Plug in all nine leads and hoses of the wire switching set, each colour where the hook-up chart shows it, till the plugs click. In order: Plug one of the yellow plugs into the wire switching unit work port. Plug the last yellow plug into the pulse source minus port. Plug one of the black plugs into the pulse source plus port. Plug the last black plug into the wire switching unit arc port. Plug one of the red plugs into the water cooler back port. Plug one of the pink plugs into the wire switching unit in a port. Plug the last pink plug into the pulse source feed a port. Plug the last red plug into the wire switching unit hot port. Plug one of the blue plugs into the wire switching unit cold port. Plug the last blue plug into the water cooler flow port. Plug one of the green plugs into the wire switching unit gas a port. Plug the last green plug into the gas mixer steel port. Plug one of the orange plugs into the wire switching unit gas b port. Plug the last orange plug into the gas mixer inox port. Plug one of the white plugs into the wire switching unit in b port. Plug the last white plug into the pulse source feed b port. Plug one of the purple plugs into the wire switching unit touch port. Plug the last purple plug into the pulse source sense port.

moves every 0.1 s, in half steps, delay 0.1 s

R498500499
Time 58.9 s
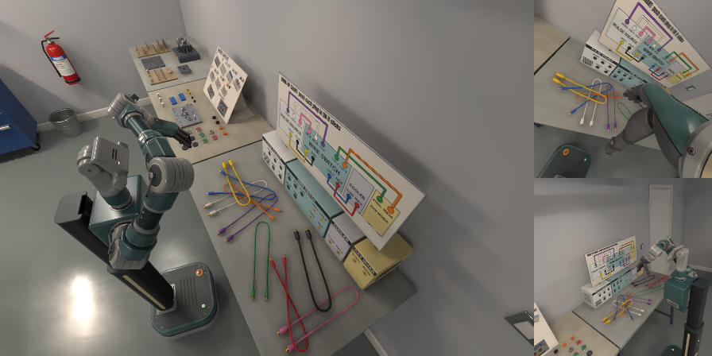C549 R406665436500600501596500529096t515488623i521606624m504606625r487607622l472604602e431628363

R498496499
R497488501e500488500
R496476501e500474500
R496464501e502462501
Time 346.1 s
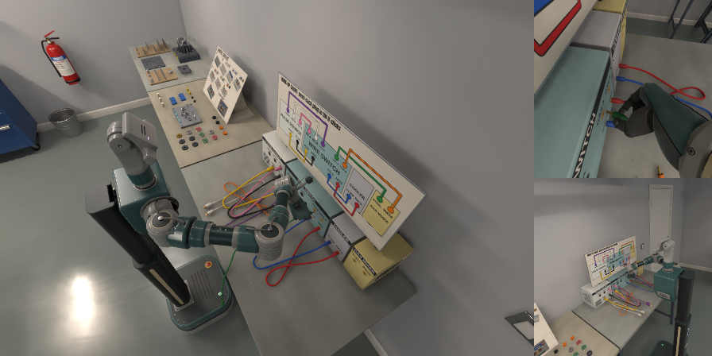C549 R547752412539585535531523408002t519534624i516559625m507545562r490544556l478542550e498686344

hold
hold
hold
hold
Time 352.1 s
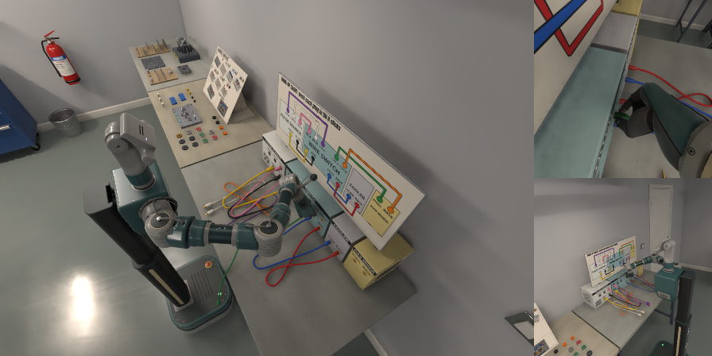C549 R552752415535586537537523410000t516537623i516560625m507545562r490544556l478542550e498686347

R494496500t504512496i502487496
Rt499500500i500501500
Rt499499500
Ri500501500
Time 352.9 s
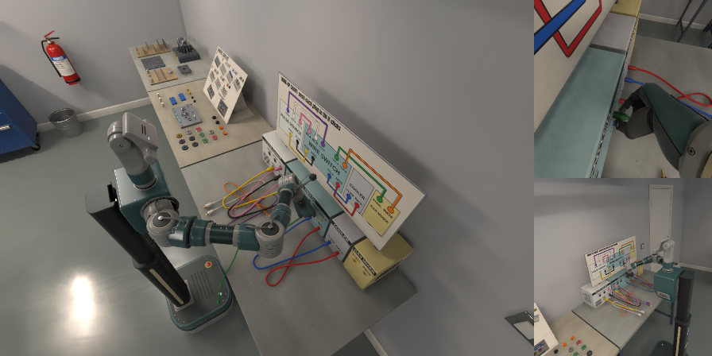C549 R551750415536586537537524410006t516533623i515565625m507545563r490543556l478542551e498685345

R427450462495522502500i500501500m500500506r500498507l501498506
R416458458495534502500t500497501m500498505
R416470458494544504500i500499500m499499506r500500504l500500502e498472499
R417478460493550506500t500499500m499500505r500500502l500500502e499454515
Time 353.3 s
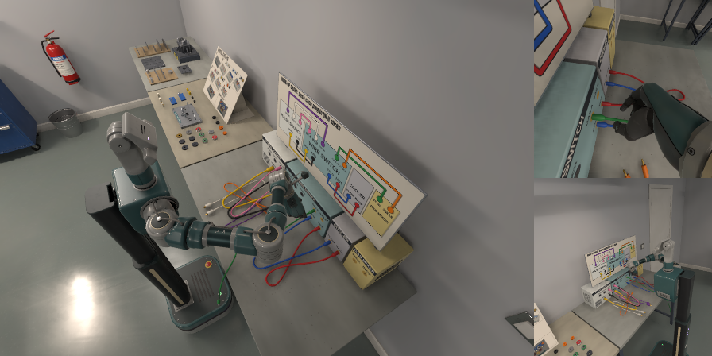C549 R538741407540587530523522405012t515528624i515567625m507543569r490541563l479539556e497680339

R418482463493552506500r500500502e497446518
R419488461493552506500e496450516
R421490460493552508500l501500501e495456509
R424492459495552509500l501500501e493458508
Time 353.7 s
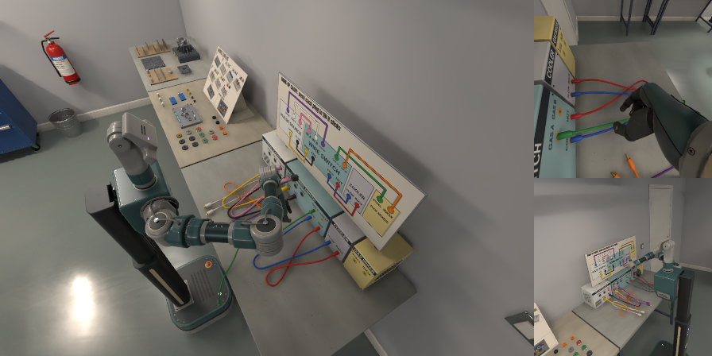C549 R521737398544589511487519403012t515527624i515567625m506543574r490541565l478539558e496670341

R425494461495552509500e491456501
R425494461496552509500e491466495
R425496461496552509500e494486483
R427498460499552508500
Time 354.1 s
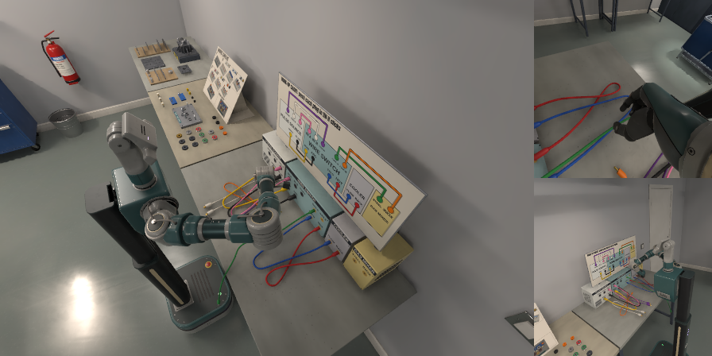C549 R505736389540591493452514413012t515527624i515567625m506543574r490541566l479539559e495662342

R431500461499552508500
R433500462501552509500
R432502464501552509500
R434504465501550509500
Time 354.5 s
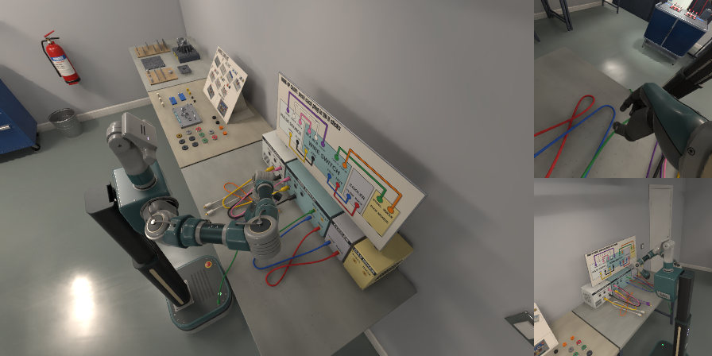C549 R490735380530593480423511437012t515527624i515567625m506543574r490541566l479539559e493663334

R439504464501550509500
R441506465504552508500
R444508466504552508500
R447510470504550508500
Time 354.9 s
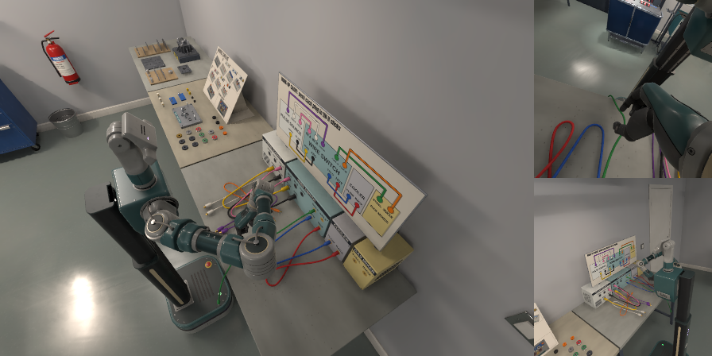C549 R477737372515595473405507469012t515527624i515567625m506543574r490541566l479539559e490666320

R451512471504550506500
R453516472506550507500
R459520474507550505500
R463526478507550505500
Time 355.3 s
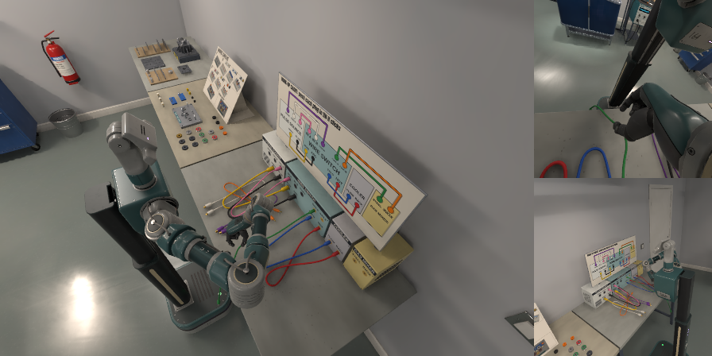C549 R466739365500596473400502506012t515527624i515567625m506543574r490541566l479539559e481672304

R468530482507550505500
R472540483507550503500
R478554485506546502500
R485574490504534501500
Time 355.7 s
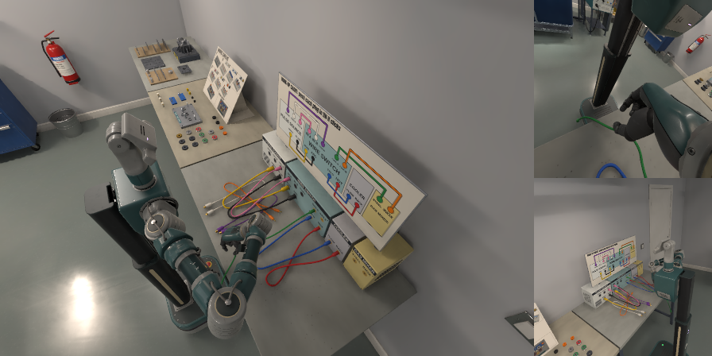C549 R459746361489597480409498542012t515527624i515567625m506543574r490541566l479539559e468680289

R489588494503518499500
R494578500503508499500
R497556501
R497530501
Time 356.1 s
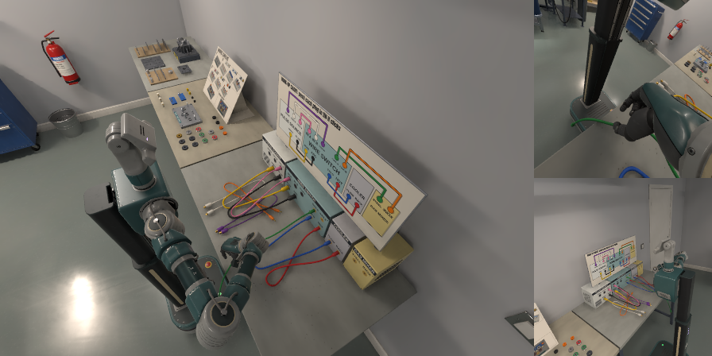C549 R457763360485598485418496557012t515527624i515567625m506543574r490541566l479539559e465684287

hold
R497500501
hold
R497500501
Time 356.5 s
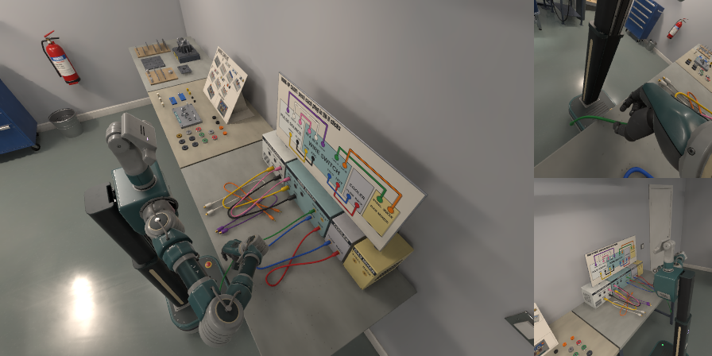C549 R457767360485598485418496557012t515527624i515567625m506543574r490541566l479539559e467685288

hold
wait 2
R497516501t500501500
R497534501t500508498i501493498m500500499r500500499l500500499
R497540501t500501500i500499500m500500501r500499500l500500501
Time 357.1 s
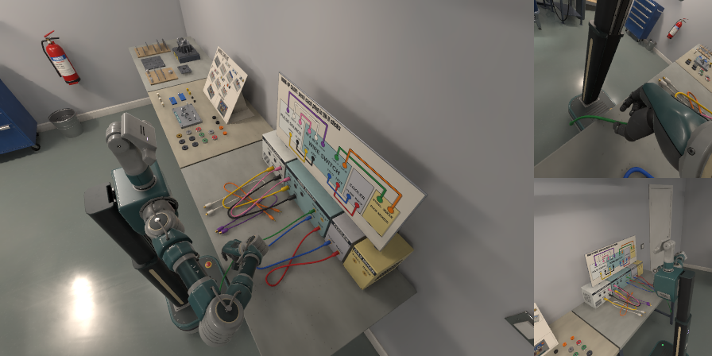C549 R457768360485598485418496557012t515527624i515567625m506543574r490541566l479539559e467685288

R497534501t500507498i500493498m500500499r500500499l500500499
R497518501t499497501i499503501m500500501r500500501l500500501
R498506499t500502500i500498500
Rt501507498i501493498m500500498r500500498l500500498
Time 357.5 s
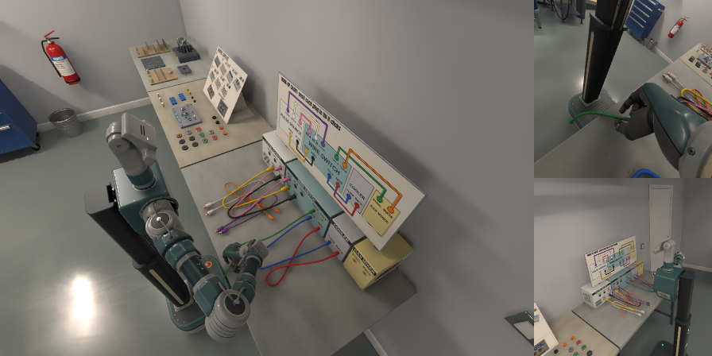C549 R457775360485598485418496557004t515533623i516562624m506543573r490540565l479539559e470686291

Rt500497501i500502501m500501500r500500501l501500500
Rr500500501l500500501e491516495
Re491516495
Rm500500501e489512494
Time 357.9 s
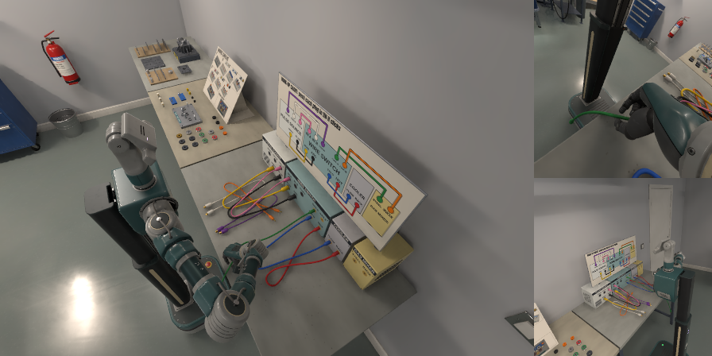C549 R457775360485598485418496557007t515531624i516564625m506544573r490540566l479539559e470686291

R497498501
Rt500504500i500497500
Rt500506500i500494500
Rt500506500i500494500
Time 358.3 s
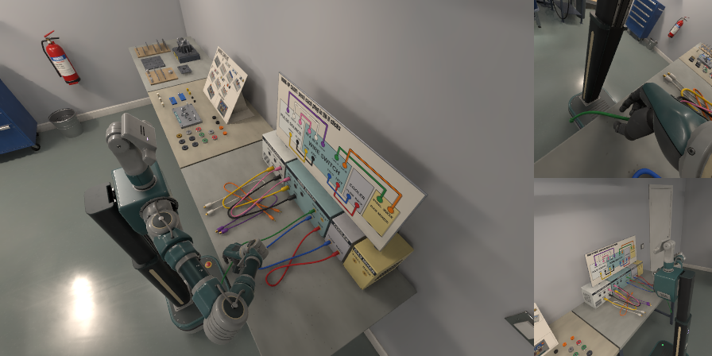C549 R457775360485598485418496557010t515529625i516565626m506544574r490540566l478539560e469688290

Rt500505500i500494500
Rt500505500i501494500
Rt500505500i501494500
Rt500505500i501493500
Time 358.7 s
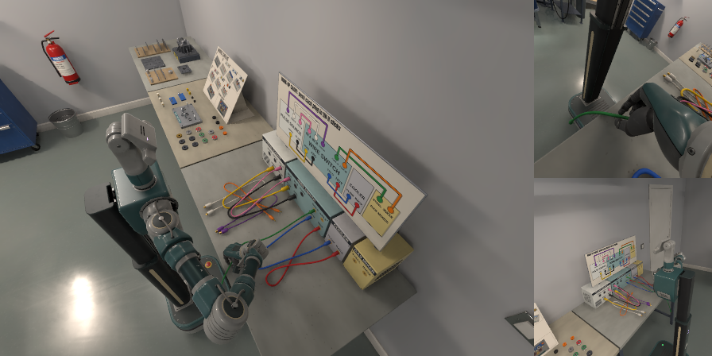C549 R457775360485598485418496557000t515536625i516557626m506544574r490540566l478539560e469688290

Rt500507499i501492498
Rt500509499i501491498
Rt500511497i501492498l501500499
Rt501521493i503482493m500500497r500500497l501500498
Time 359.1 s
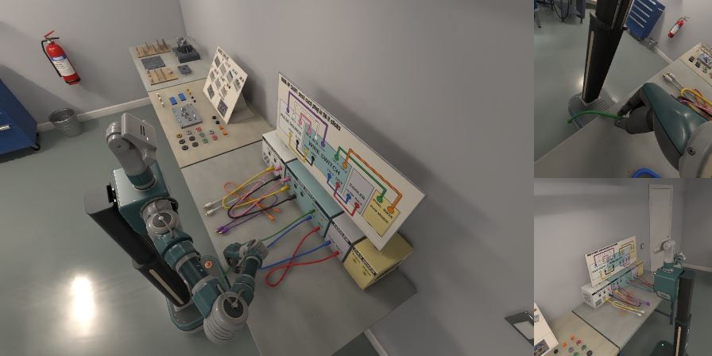C549 R457775360485598485418496557000t515535626i516554626m506544574r490540566l478539560e469688290

Rt503529488i505472488l501500497
Rt502532486i503470486m500500497r500500497
Rm500500497r500500497l501500497
Rm500500497r500500497
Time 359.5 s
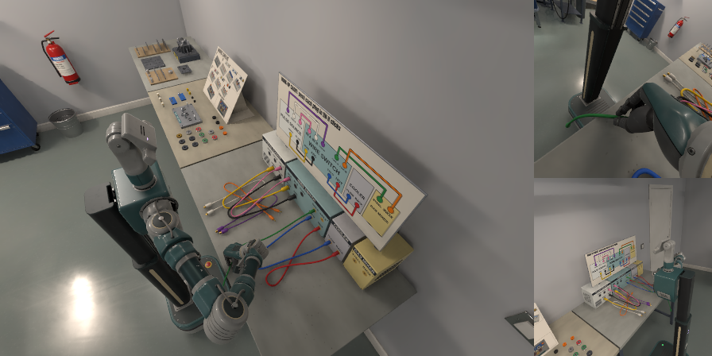C549 R457775360485598485418496557000t516536626i518553626m506544571r490540563l479539557e469688290

Rm500500497r500500497l500500498
Rm500500497r500500497l500500498
Rm500500497l500500498
Rm500500497r500501497l500501498
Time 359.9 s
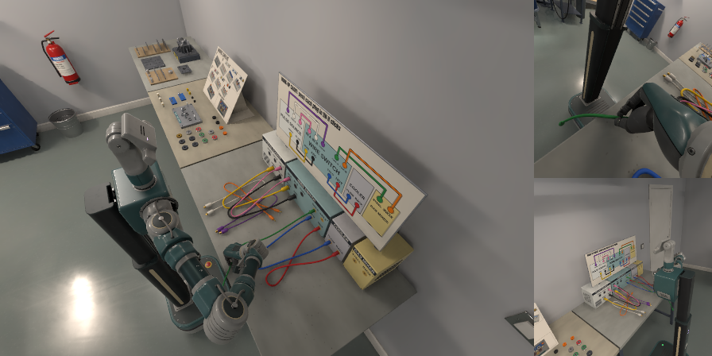C549 R457775360485598485418496557000t515536626i517553626m506544567r490540560l479539554e469688290

Rm500500497l500501498
Rm500501498
R497500501m500501498r499501499l500501499
hold
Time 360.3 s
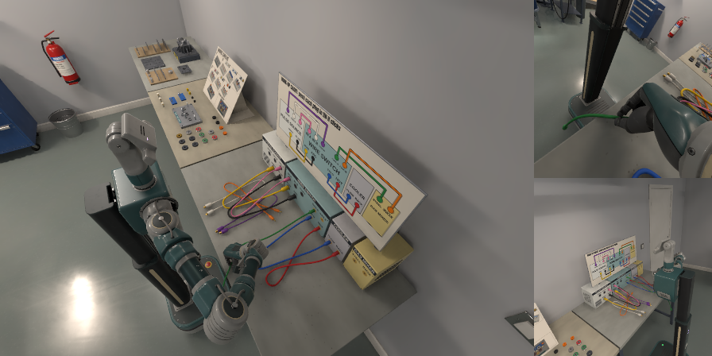C549 R457775360485598485418496557000t515536626i517553626m506544564r490541557l479540552e469688290

R497502501r500501499l500501499
Rr500502499
hold
hold
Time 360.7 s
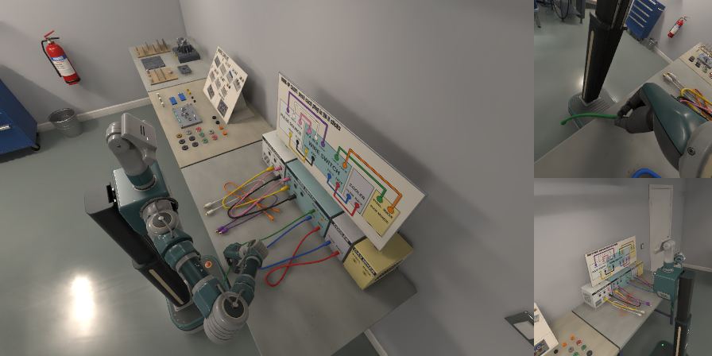C549 R457775360485598485418496557000t515536626i517553626m506545563r490542556l478541551e469688290

hold
hold
hold
hold
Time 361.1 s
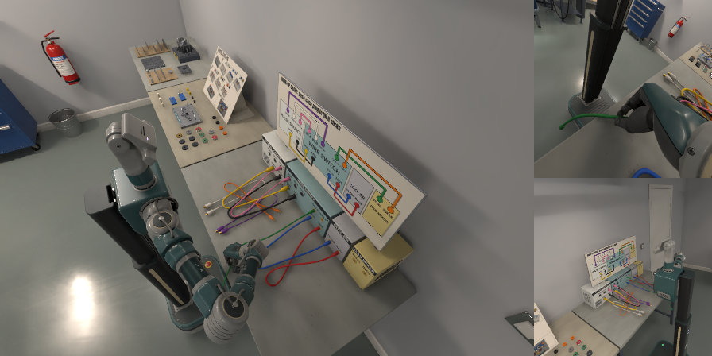C549 R457775360485598485418496557000t515536626i517553626m506545563r490543556l478541551e469688290

hold
hold
hold
hold
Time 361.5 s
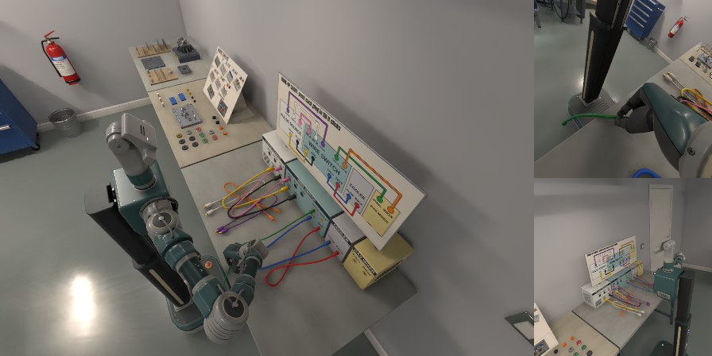C549 R457775360485598485418496557000t515536626i517553626m506545563r490543556l478541551e469688290

hold
hold
hold
hold
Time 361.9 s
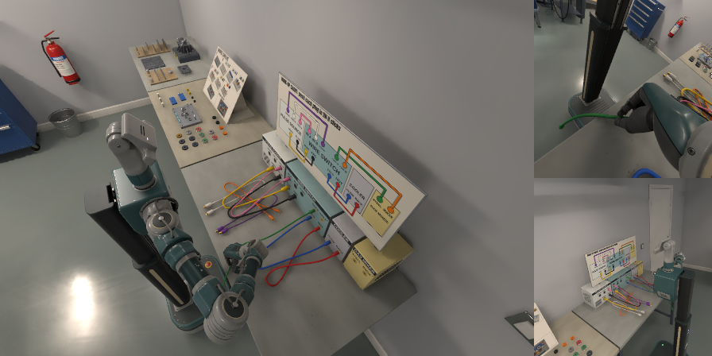C549 R457775360485598485418496557000t515536626i517553626m506545563r490543556l478541551e469688290

hold
hold
hold
hold
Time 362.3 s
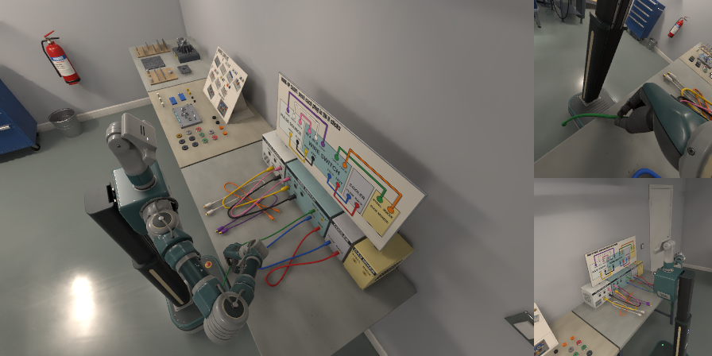C549 R457775360485598485418496557000t515536626i517553626m506545563r490543556l478541551e469688290

hold
hold
hold
hold
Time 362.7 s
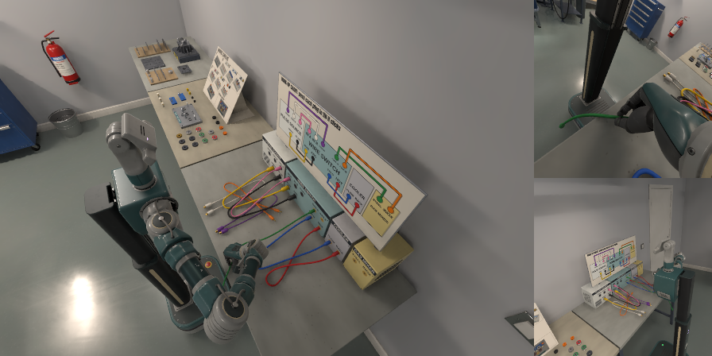C549 R457775360485598485418496557000t515536626i517553626m506545563r490543556l478541551e469688290

hold
hold
hold
hold
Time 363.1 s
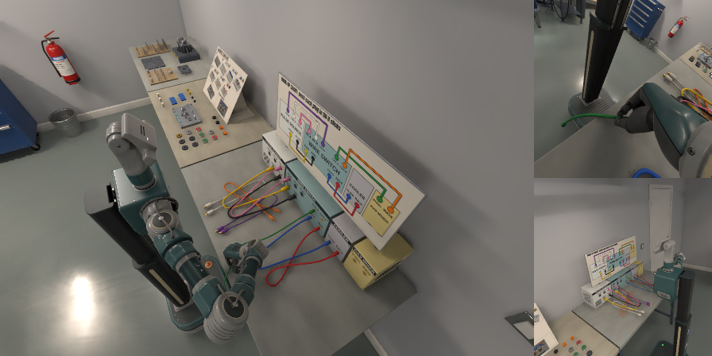C549 R457775360485598485418496557000t515536626i517553626m506545563r490543556l478541551e469688290

hold
hold
hold
hold
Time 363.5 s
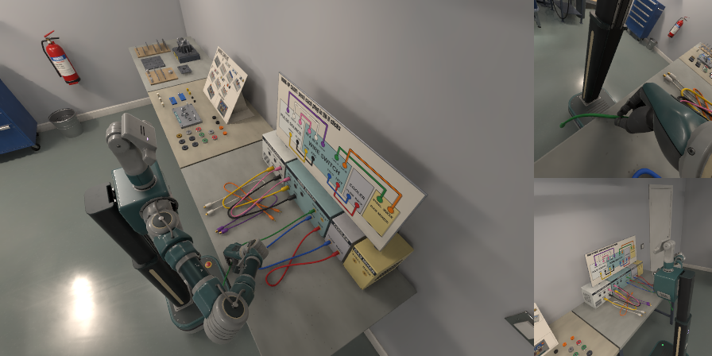C549 R457775360485598485418496557000t515536626i517553626m506545563r490543556l478541551e469688290

hold
R504478501496500494500
R510454502492500486500
R518432503489498479500
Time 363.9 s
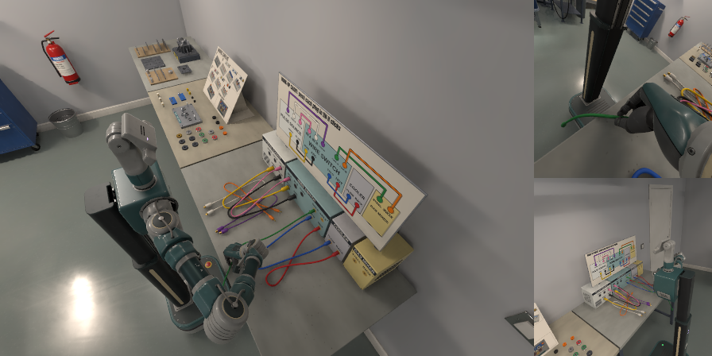C549 R458774360486598484418498557000t515536626i517553626m506545563r490543556l478541551e469687290

R525420503486496474500
R529416502487494472500
R532416501489490472500
R535416498489484472500
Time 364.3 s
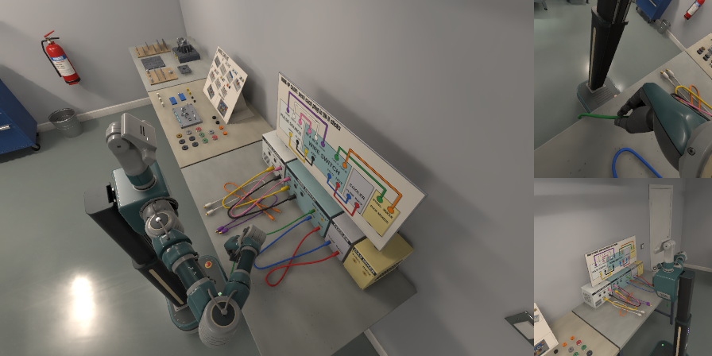C549 R464758360504597476418517554000t515536626i516553626m506545563r490543556l478541551e465685287

R538418495492480471500
R543422495493478472500
R547426490495474474500
R552430487496472477500
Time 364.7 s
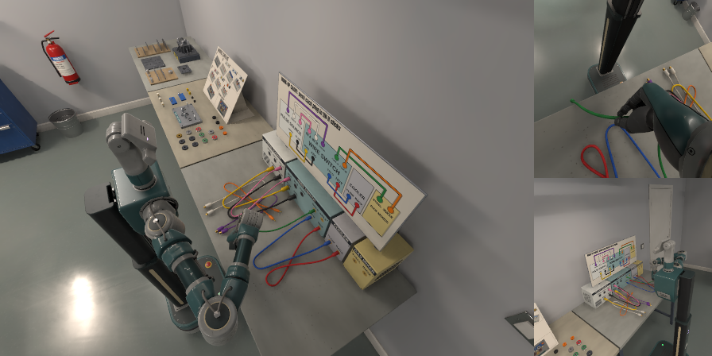C549 R473740358527592473417537542000t515536626i516553626m506545563r490543556l478541551e466682287

R557434485498470478500
R562440483499468480500
R565444482498466482500
R570450479499468487500
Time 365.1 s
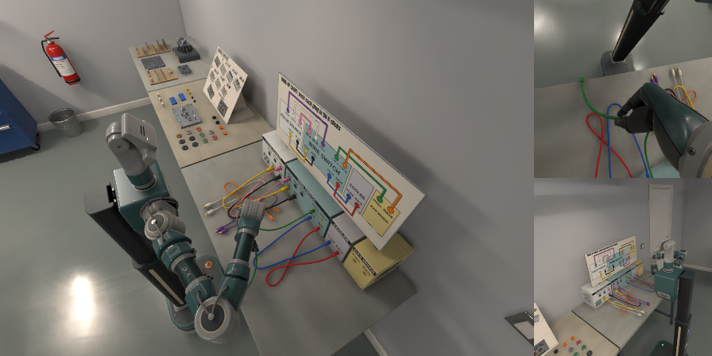C549 R487726355547586480417551523000t515536626i516553626m506545563r490543556l478541551e465680287

R573454476498468489500
R576460473499468491500
R577464471499468491500
R580468470500470494500
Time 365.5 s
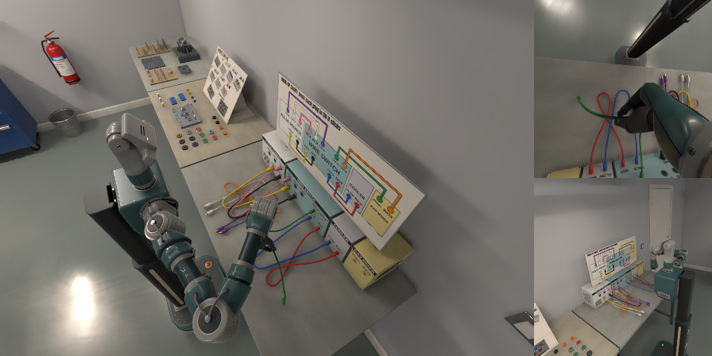C549 R503716350557582493418557503000t515536626i516554626m506545563r490543556l478541551e465679286

R580474468499470497500e504490506
R584482465497472501500e511486511
R582490464499474504500
R573512465498476506500
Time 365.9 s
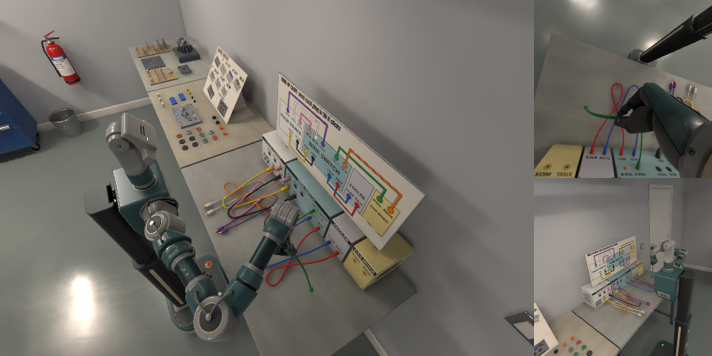C549 R521711343558581505420558485000t515536626i516554626m506545563r490543556l478541551e466677288

R558534471495480507500
R518556485494484511500
R478572502493486512500
R453576512491490514500
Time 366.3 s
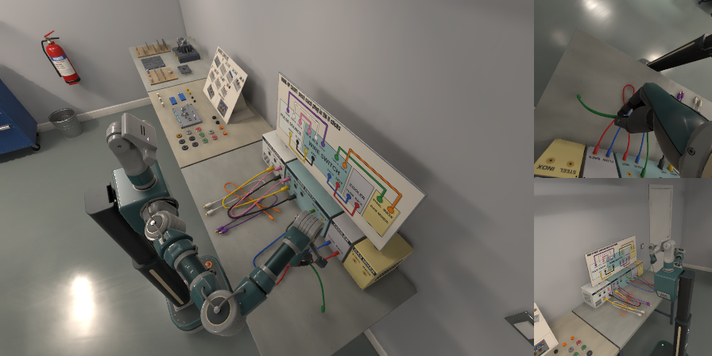C549 R533718338551585512420552472000t516536626i516554626m506545563r490543556l478541551e469677290

R445574516490494515500
R446574518489498519500
R448574519488502521500
R449576517487502523500e520502520
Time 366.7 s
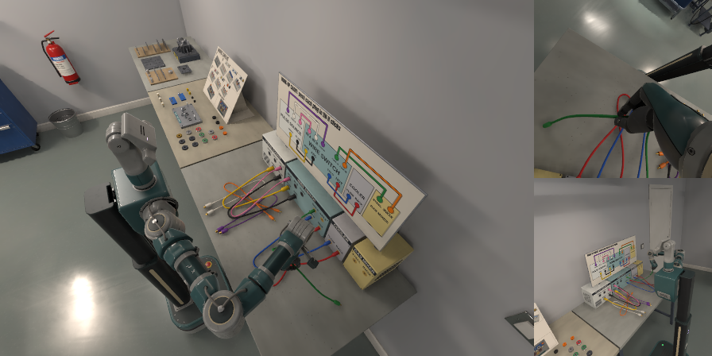C549 R522734340540591508416541464000t516536626i516554626m506545563r490543556l478541551e470680290

R451576518487502523500
R451574518486500525500
R452576518486500527500
R457578518488500527500
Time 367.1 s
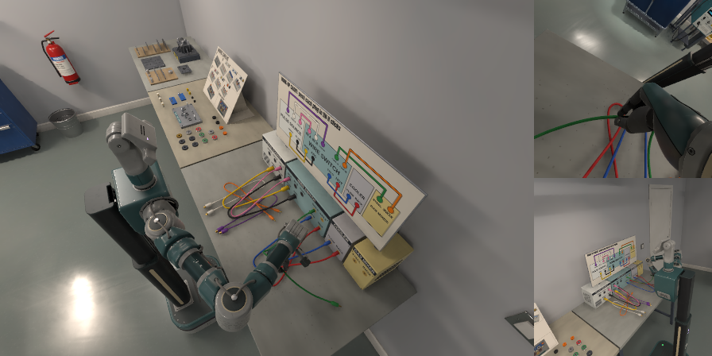C549 R512751344524597498410522462000t516536626i516554626m506545563r490543556l478541551e475681296

R462576516488502526500
R471564515490500522500
R479548511492500516500
R487526506496500509500
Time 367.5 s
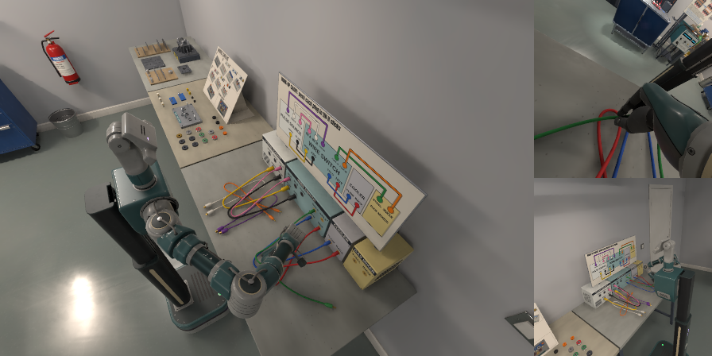C549 R504767347506599489408501461000t516537626i516554626m506545563r490543556l478541551e483685305

R495508502
hold
R497498501
hold
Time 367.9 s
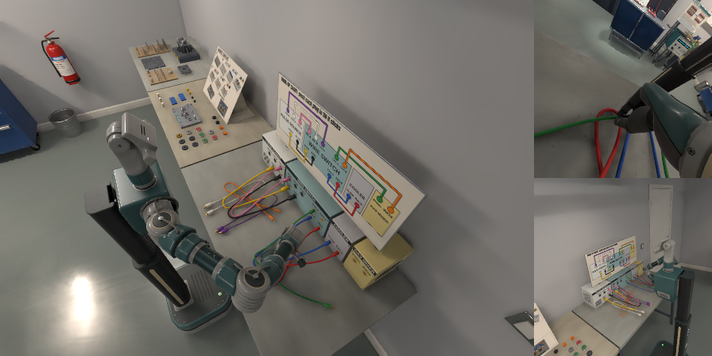C549 R502771347501599488408497461000t516537626i516554626m506545563r490543556l478541551e485687308

hold
R497508503500492500500
R494520504500486500500e511500517
R494526504500482500500e512502519
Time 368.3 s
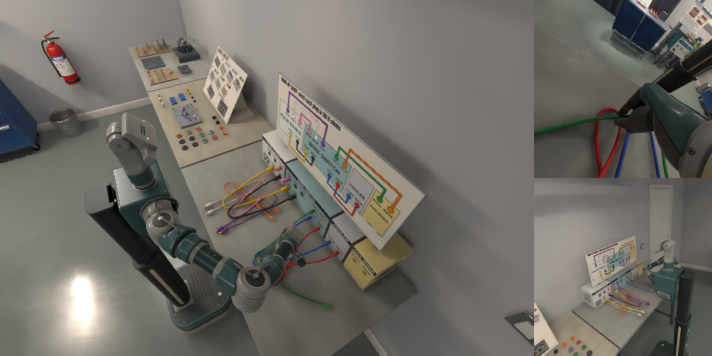C549 R502772348502599488409497458000t516537626i516554626m506545563r490543556l478541551e485687308

R496522505500482500500e508506514
R495514502500488500500t501520492i503482492m500499503r500499502l500499501
Rt500499497i500503498m500499506r500499503l501498505
Rt498484499i497518499m500499510r500498508l501497506
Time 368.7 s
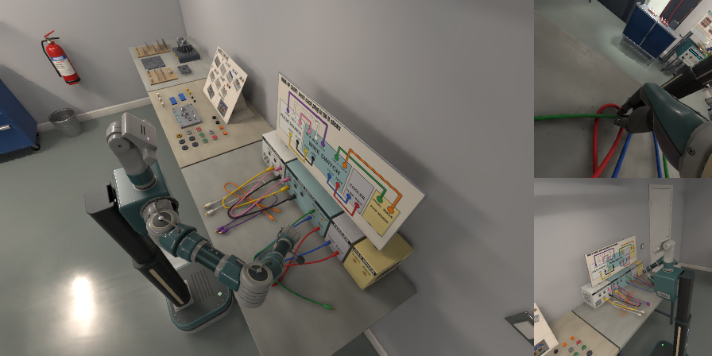C549 R502776348503599488414497449000t518537626i519555627m506544564r490543557l478541551e487688311

Rt497481499i496520499m500500509r500499505l501499506
Rt499482500i497518499m500500502l500500504
Rt500493500i499506500m500500502r500500502l500500503
Rt500499500
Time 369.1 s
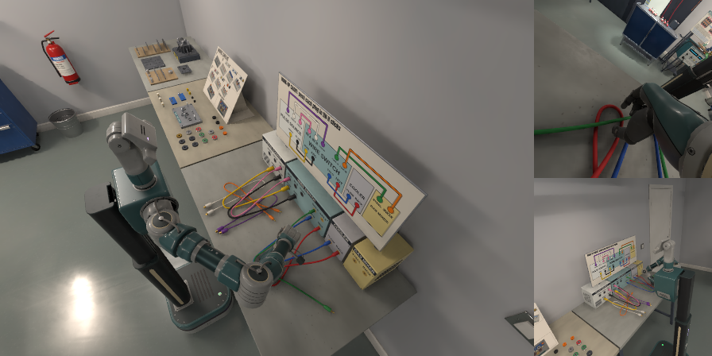C549 R502776348503599488414497449026t515518624i515576625m506544572r490541563l479539558e487688311

Rr500500502
Rr500499501
Ri500499500r500499501
Rr500499501
R497496501
R497478501
R498456499498498499500
